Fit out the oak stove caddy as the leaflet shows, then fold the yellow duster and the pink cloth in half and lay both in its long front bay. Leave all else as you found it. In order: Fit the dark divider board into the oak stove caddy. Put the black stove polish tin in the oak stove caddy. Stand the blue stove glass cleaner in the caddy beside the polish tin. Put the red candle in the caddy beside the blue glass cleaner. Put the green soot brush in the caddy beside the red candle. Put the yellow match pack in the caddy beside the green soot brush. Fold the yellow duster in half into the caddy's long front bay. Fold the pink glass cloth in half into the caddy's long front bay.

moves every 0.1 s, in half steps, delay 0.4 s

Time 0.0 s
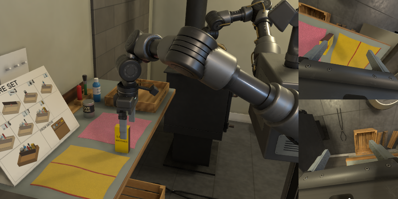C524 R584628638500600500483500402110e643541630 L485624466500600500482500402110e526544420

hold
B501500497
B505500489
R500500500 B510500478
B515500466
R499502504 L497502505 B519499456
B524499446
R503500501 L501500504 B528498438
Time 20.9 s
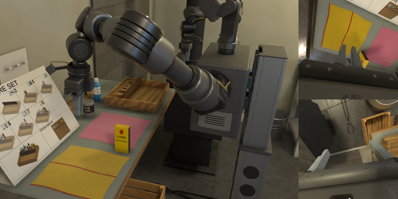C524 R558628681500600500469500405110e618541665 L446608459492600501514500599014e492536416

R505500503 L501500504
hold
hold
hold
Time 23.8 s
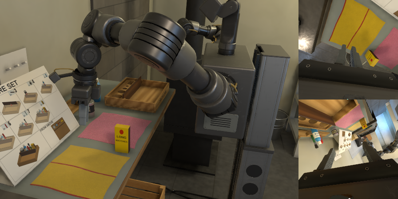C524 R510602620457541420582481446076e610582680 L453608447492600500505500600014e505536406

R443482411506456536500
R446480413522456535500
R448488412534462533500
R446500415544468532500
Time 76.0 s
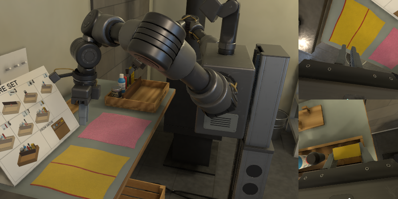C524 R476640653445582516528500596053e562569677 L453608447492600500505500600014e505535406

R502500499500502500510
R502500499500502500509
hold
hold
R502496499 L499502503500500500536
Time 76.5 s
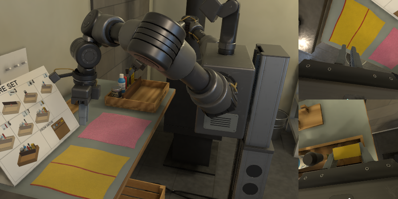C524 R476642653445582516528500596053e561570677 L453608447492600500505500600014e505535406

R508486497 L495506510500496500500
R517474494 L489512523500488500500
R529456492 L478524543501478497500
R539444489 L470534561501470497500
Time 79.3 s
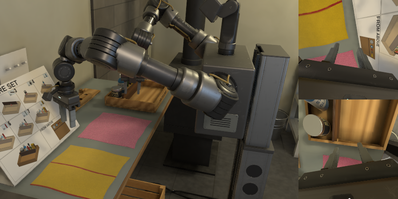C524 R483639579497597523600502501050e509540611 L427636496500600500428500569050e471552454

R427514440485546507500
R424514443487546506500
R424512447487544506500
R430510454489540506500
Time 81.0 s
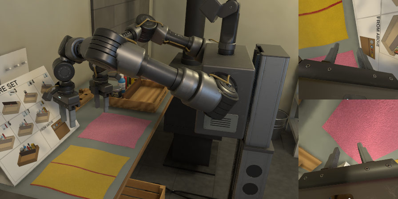C524 R451645546500600500572500431050e495560586 L427636495500600500428500569050e472552452

B500500572
L502498499 B500500572
B500500569
B500500564
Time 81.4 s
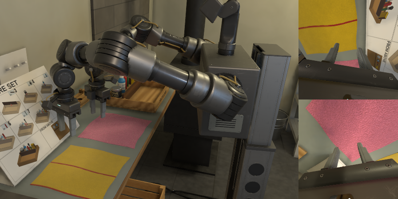C524 R449645529500600500580500440050e489560575 L431636475500600500420500560050e481552439

L501500502 B500500553
B500500538
R499500504 B500500523
L498498507
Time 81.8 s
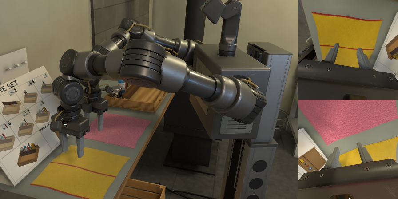C524 R450645500500600500591500458050e480560553 L445636443500600500409500541050e500552418

R498500507 L496498508500502500500
L497500503
hold
hold
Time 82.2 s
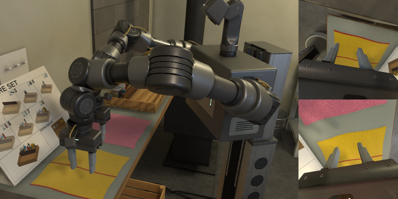C524 R454645483500600500595500470050e477560539 L455636426500600500404500530050e513552408

hold
hold
hold
R501502497 L494504506
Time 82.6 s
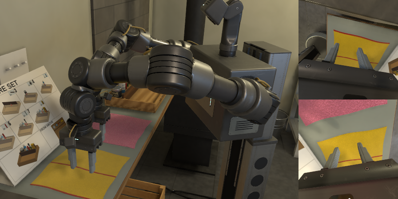C524 R454645484500600500595500470050e477560540 L455636427500600500405500531050e513552409

R504502494 L485510511
R504502494500498500500 L468522523
L452530533
L444536540
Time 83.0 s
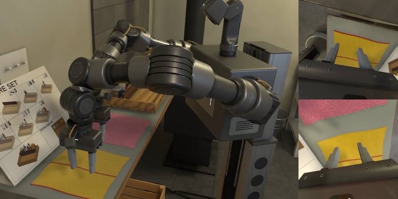C524 R454645484500600500595500470050e477560540 L455636427500600500405500530050e513552409

L443534538
L457526529
L473516520
L488506508
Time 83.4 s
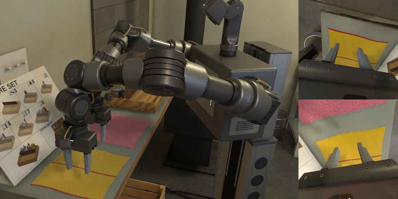C524 R454646483500600500596500470050e477560539 L449640430500600501405500530050e508556414

hold
L500500500498498501500
L500500500
hold
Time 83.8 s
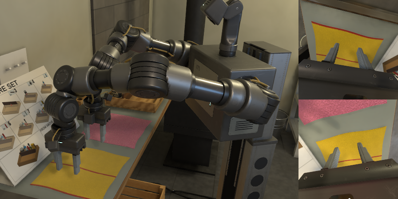C524 R454646483500600500596500470050e477560539 L440645436500600500405500530050e501562425

R500508500 L499508498
R501524497 L501522497502500499500
R501542496498502501500 L501542497
R500558494 L499560496
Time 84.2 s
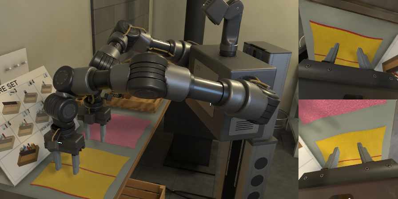C524 R454646483500600500596500470050e477560539 L440646437500600500405500530050e501562426

R498562494 L499564496502500499500
R499554496 L499554498
R500538500 L500536500
R503520501 L501520502
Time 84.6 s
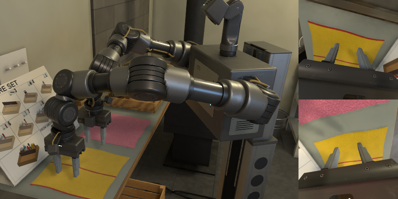C524 R455650482500600499595500470050e476563539 L440649436500600500405500530050e500565425

R501510502 L501508502
R500508500 L500508500
R500506500
hold
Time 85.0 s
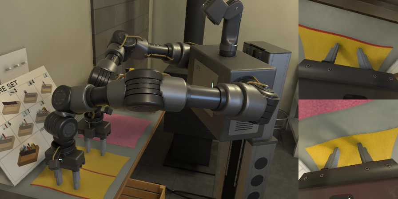C524 R454660482500600499595500470050e474570538 L440660436501600501404500530050e499572424

R500506500500500500490 L500506500502500499490
hold
R500506500502500499490 L500506500500500500490
hold
L500508500498502501490
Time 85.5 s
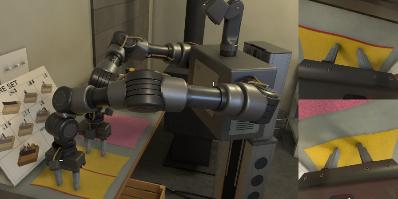C524 R454661482499600499595500470050e474571538 L440660436500600501404500530050e498572424

R500504500 L500506500500502500490
L500506500500500500490
R498506501502500499490 L498506501500500500490
R498506501502500499490 L498506501498500501490
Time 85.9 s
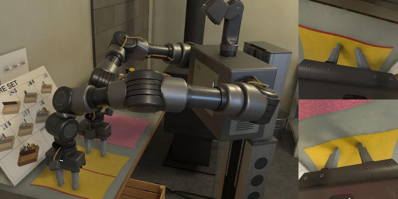C524 R454661482500600499595500470050e474571537 L440660436500600501404500529041e499572424

R496506501502500499490 L498506501498500501490
R497506503502500499490 L498506501500500500490
R499504503502500499490 L498508501500500500493
R499504503502500499490 L497508499500500500493
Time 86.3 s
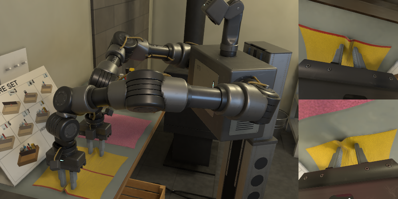C524 R455661482500600500595500470032e474571537 L440660436500600500405500530023e499572424

R500504500500500500491
R498504501500500500493
R498504501500500500495
hold
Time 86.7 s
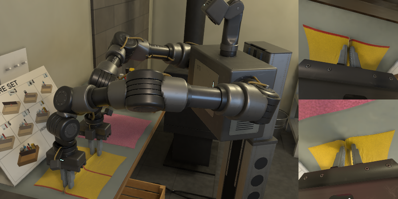C524 R454661482500600501595500470018e475571536 L440660436499600500405500530006e499572424

hold
hold
R500492500 L497494499
R498478501 L497480499
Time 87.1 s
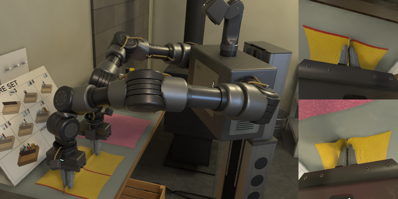C524 R454661482500600501595500470003e475571536 L440660436499600499405500530006e499572424

R498456501 L498458501500500500495
R501436502 L501436502
R503418501 L503416503
R502404499e525432500 L501404502
R499398498e535422497 L500398500
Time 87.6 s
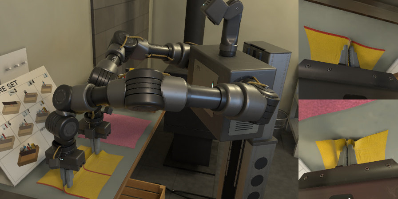C524 R454658482500600501595500470003e475570536 L440658435500600499405500530004e499571424

R500396500e539424496 L500396500
R499396504e539432496 L501396502
R501398508499498498500e542430499 L503398509499498498500e514442550
R496402527499492498500e539430515 L508402523499492498500e518440553
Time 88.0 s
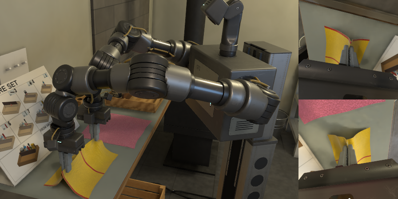C524 R454642482500600501595500470003e478560537 L440642436499600499405499530002e501562425

R494410546500486500500 L515408539498488501500e523438549
R492426570500482500500 L523426562498482501500e526444540
R489444588500476500500 L529444581500476500500e527446535
R487464599500472500500 L535466592501472497500e522458528
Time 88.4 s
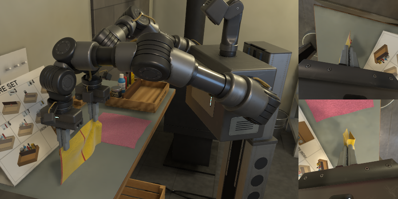C524 R454622483500600501595500470003e485546537 L440622437500600500404500529002e503551432

R486478604500470500500 L537478597500470500500e521466525
R487486601502472499500 L536486596500472500500e517474526
R488488592502474499500 L531488589500474500500e516476528
R492490570500480500500 L525490568502478499500e511482526
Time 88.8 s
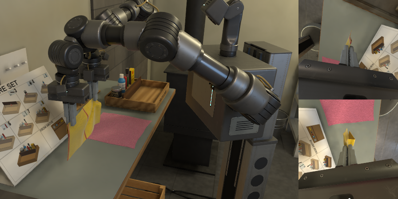C524 R452609496500600500599500484003e489534547 L444609449499600499401500516002e508540441

R495492544500486500500e495496542 L517492545502486499500e506490517
R496498520 L509498522502492499500
R497500505
L499502498
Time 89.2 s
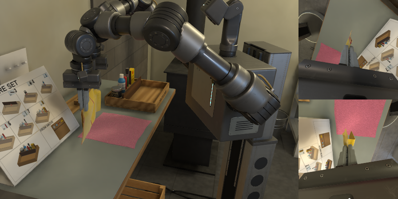C524 R449606515500600501600500502003e488528565 L450606467500600498400500498002e512534446

hold
hold
hold
hold
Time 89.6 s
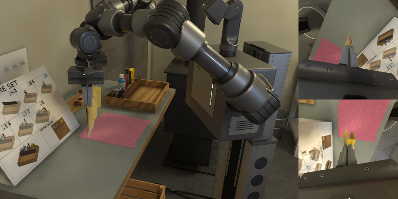C524 R449605519500600501600500506003e487528570 L452605471500600499400500493002e512533448

hold
hold
hold
hold
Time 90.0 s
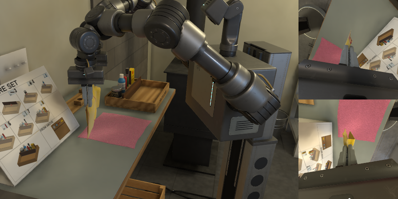C524 R449605519500600501600500506003e487528570 L452605471500600499400500493002e512533448

hold
hold
hold
hold
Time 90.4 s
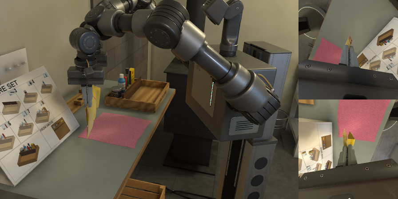C524 R449605519500600501600500506003e487528570 L452605471500600499400500493002e512533448

hold
hold
hold
hold
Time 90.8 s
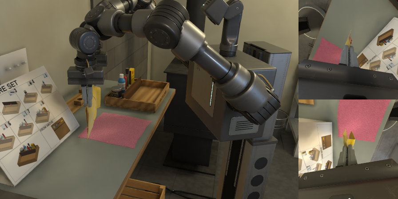C524 R449605519500600501600500506003e487528570 L452605471500600499400500493002e512533448

hold
B500500498
B500500491
B500500480
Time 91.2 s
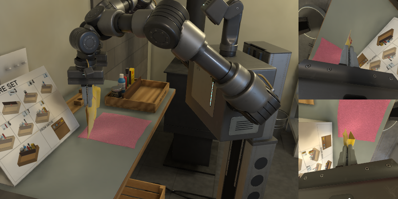C524 R449605519500600501600500506003e487528570 L452605471500600499400500493002e512533448

B500500467
R500500506 L500500506 B500500455
B500500444
B500500436
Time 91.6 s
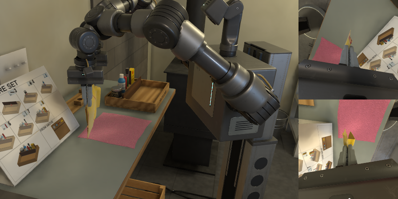C524 R449605521500600501600500505003e487528571 L451605473500600499400500494002e512533449

L501498502 B500500428
R503498501 L501498502 B500500424
B500500421
B500500420
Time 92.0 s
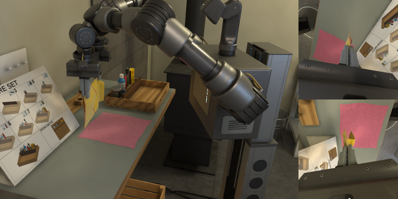C524 R450605540500600501600500491003e494528583 L446605493500600499400500508002e504533459

L502500499500502500500 B500500419
B500500423
B500500428
B500500433
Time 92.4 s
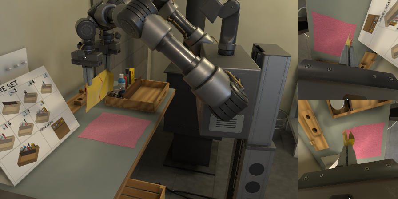C524 R458605571501600501595500469003e510528602 L443605525500600499405500530002e492533479

L499498498 B500500442
R499500498 B500500453
L499500496 B500500464
B500500475
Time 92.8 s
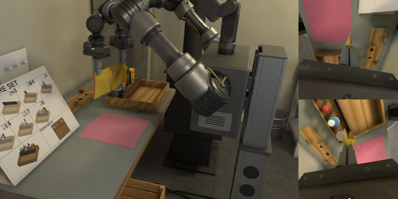C524 R472605598501600500586500449003e530528618 L448605557500600499414500551002e485533501

B500500487
R497500497 L499500496
hold
hold
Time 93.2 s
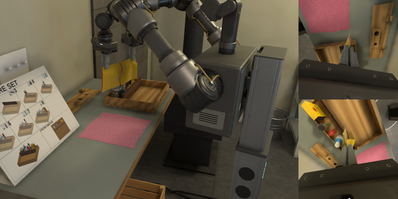C524 R483605613501600500579500438003e544528625 L454605575499600499421500561002e484533517

hold
R502498499
hold
hold
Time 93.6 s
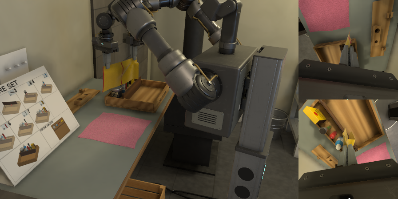C524 R484605614501600501578500437003e546528626 L454605576500600499422500562002e483533519

hold
hold
hold
R508502510500496500500 L513502506500496500500
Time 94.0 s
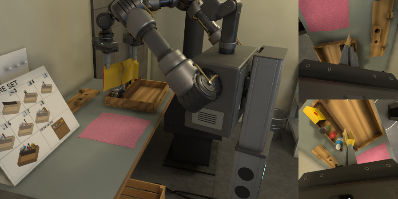C524 R484605614501600500578500437003e546528626 L454605576500600499422500562002e483533518

R515506525500490500500 L528506514500492500500
R528512547500482500500 L552512529500484500500e511502515
R538516565500476500500 L571516544500476500500e518500523
R547520577500472500500 L587520551500472500500e523504530
R547522577500470500500 L592520554500470500500e523510537
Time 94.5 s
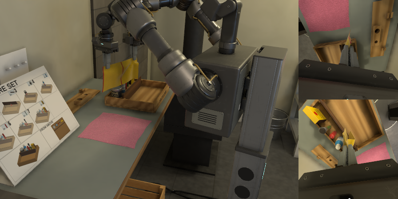C524 R484605614501600501578500438003e547528626 L455606576500600499421500562002e483533519

R545524578500470500500 L592524554500470500500e530512541
R539526573501472502500e537522555 L583528553500470500500e533514544
R523538564501476502500e521534552 L560542548500474500500
R504554551500482500500e497538537 L533552542502482499500
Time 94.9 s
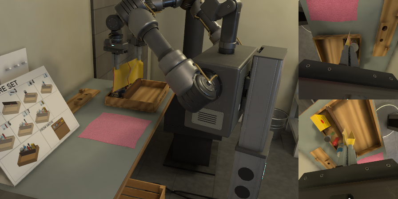C524 R490608625501600501587500450003e553528634 L467608584500600499413500550002e486533523

R482564533e476542523 L499562528502490499500
R472566518502496499500e467552521 L477566514
R486562503e479550526 L486564503
R511556496 L511558496
